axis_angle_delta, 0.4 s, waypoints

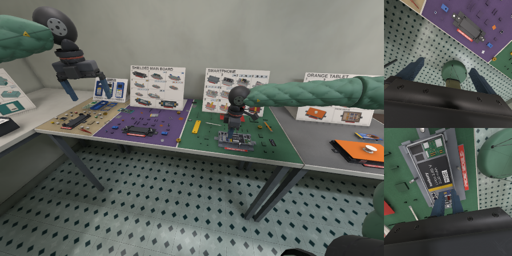R 603 -293 54, 0 0 -100, -93 37 0, 16. L 669 285 278, 0 0 -100, 0 -100 0, 110. Base. Camera 146 -15 486, 78 -14 -62, -17 -98 0

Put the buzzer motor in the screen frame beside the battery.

right position: 0.3 -8.8 -0.6; rotation: -0.21 0.14 0.97 1.0; gripper: 1.4
left position: 0.0 -0.1 0.0; rotation: 0.90 -0.43 0.03 0.1
base: 0.0 0.0 0.0
